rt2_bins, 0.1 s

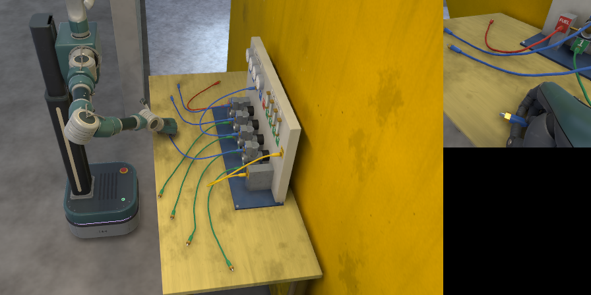R 375 -203 -4, -12 39 -91, 95 30 0, 1, tips 18 34 105, 19 57 107, 7 43 73, -10 40 65, -21 39 59. Base. Camera 345 -1707 1295, 14 72 -68, 99 -15 5

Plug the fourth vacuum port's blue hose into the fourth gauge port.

0 128 128 128 128 128 128 255 128 131 126 128 126 126 128 128 128 128 128 128 128 128 128 128 128 128
